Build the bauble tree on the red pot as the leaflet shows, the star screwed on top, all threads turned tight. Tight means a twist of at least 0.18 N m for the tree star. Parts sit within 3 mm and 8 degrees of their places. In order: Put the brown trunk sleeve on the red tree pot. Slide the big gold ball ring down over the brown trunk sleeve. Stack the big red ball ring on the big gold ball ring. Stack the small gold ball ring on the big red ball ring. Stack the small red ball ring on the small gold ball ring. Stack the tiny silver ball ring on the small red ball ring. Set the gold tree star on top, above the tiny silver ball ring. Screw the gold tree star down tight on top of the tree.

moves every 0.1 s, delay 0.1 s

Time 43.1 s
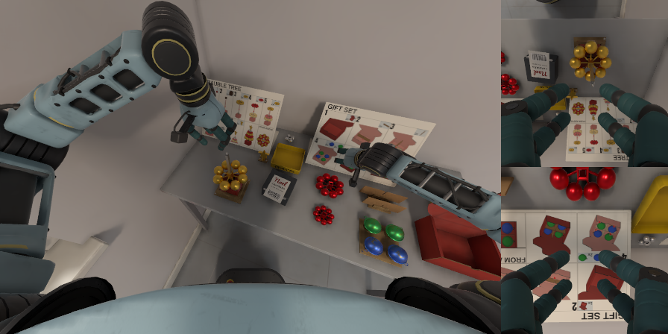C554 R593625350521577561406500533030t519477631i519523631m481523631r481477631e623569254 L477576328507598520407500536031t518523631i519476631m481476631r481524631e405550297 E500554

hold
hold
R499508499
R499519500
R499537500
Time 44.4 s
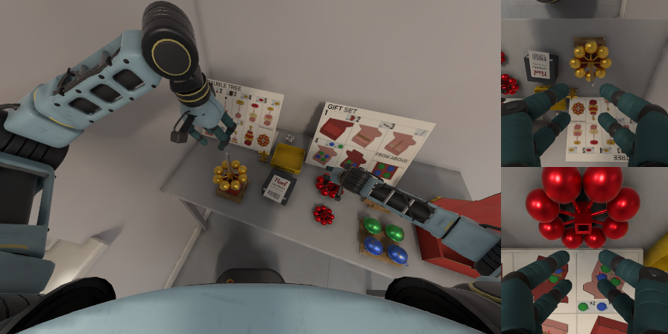C554 R592655350521577560406500534030t519477631i519523631m481523631r481477631e616584256 L477576328507598520407500536031t518523631i519476631m481476631r481524631e405550297 E500554

hold
hold
hold
R500505498 L502500492e499493499
R500511497501500499500 L506499484e499488499
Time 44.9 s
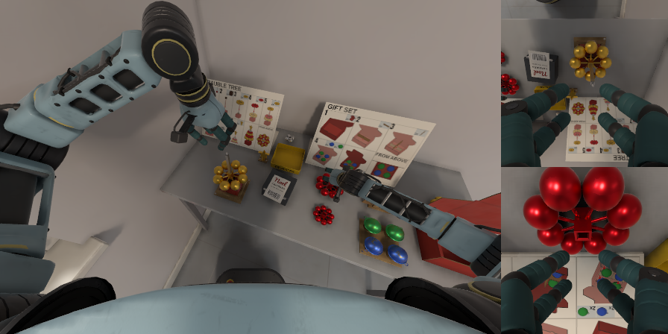C554 R592656350521577560406500534030t519477631i519523631m481523631r481477631e616584256 L477576328507598519407500536031t518523631i519476631m481476631r481524631e405550297 E500554

R500518497 L513498471e501478499
R500520497 L519497460e505477501
R499518497 L525494447
R500513498 L528492440e519477507
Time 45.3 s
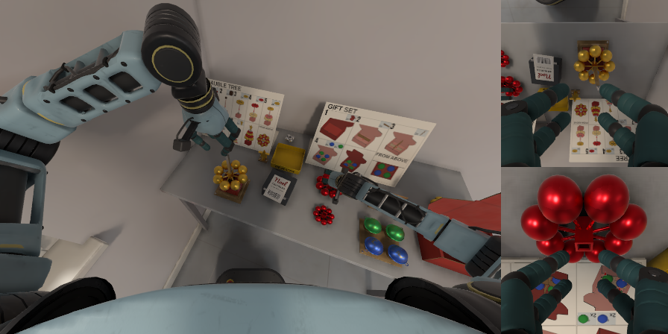C554 R593662350522576561406500534030t519477631i519523631m481523631r481477631e614587256 L483575318507598520407500536031t518523631i519476631m481476631r481524631e406544297 E500554

R499507499 L522493452e517482506
L513496469
L505498486
hold
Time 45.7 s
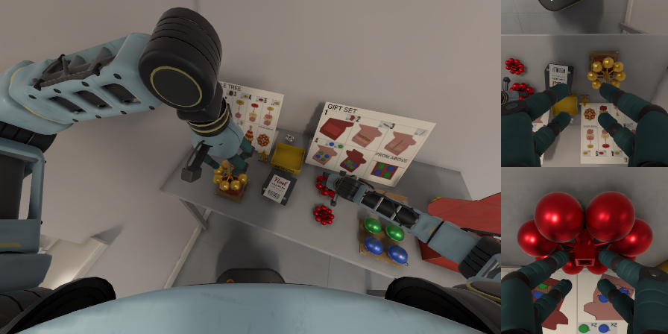C554 R592664350522576561406500534030t519477631i519523631m481523631r481477631e613588256 L488573307507598520407499536031t518523631i519476631m481476631r481524631e410539299 E500554

hold
hold
Rt500505500i500494500m500494500r500506500 L509496479
L519494460
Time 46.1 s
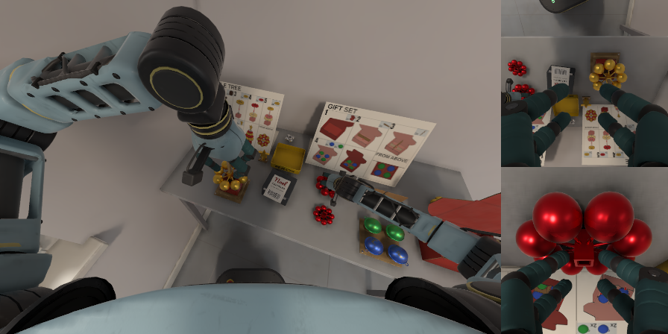C554 R593664350522576561406500534029t519477631i519523631m481523631r481478631e613588256 L488573306507598520407500536031t518523631i519476631m481476631r481524631e411538299 E500554

Rt500505500i500494500m500494500r500506500 L524495449
Rt500505500i500494500m500494500r500506500 L523500452
Rt500503500i500498499m500498499r500502499 L516507464
Rt500507497i500487495m500488495r500512495 L510513477
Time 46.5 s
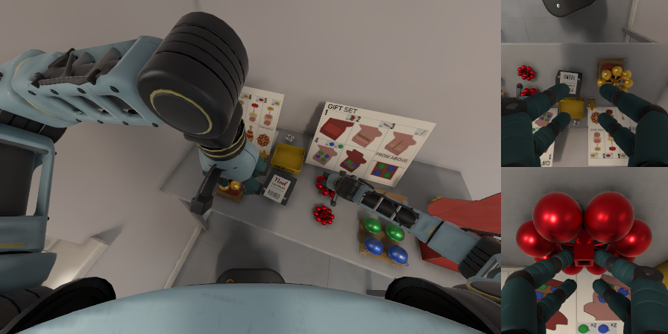C554 R592664350522576561406500534017t519483631i519516632m481515631r481485631e613588256 L496572292507598520407499536031t518523631i519476631m481476631r481524631e420535302 E500554

Rt500516493i500474487m500476488r500524488 L504512488
Rt500520490i500468482m500470483r500530483
R499496499t500519491i500470483m500479487r500521487
R499492499t500518492i500471484m500481489r500519489 L499501497
